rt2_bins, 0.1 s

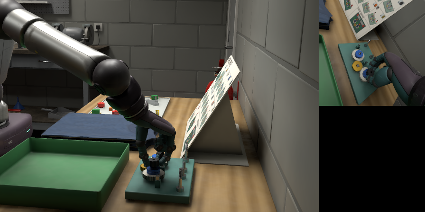R 629 -252 74, -1 0 -100, 79 61 -1, 18, tips 15 29 125, 24 63 126, 6 63 125, -10 40 62, -21 39 56. Base. Camera 735 -1097 412, -11 97 -24, 99 12 2

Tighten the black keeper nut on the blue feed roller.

0 128 128 128 128 128 89 245 128 129 127 128 128 128 128 128 127 128 128 128 128 128 128 128 128 128
